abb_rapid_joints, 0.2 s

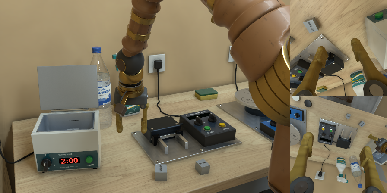R joints 150 -9 45 74 -16 -78 47, 429 45 1360, 0 0 -100, 0 100 0, 100. L joints 130 9 -7 102 16 -19 -50, 495 314 1059, 15 -6 -99, 41 91 1, 53. Torso joints 575. Camera -228 579 1483, 85 -36 -39, -39 -92 0
T_ROB_R: MoveAbsJ [150.3,-9.1,45.3,74.3,-15.9,-78.2,47.3], vmax, fine, tool0;
T_ROB_R: g_MoveTo 100.0;
T_ROB_L: MoveAbsJ [129.8,9.0,-7.4,102.0,15.6,-19.3,-50.4], vmax, fine, tool0;
T_ROB_L: g_MoveTo 53.1;
Set_torso [575.4];

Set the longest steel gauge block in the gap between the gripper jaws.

T_ROB_R: MoveAbsJ [150.4,-9.1,45.3,74.4,-15.9,-78.1,47.2], vmax, fine, tool0;
T_ROB_L: MoveAbsJ [127.6,4.1,-3.8,109.9,17.0,-11.9,-47.9], vmax, fine, tool0;
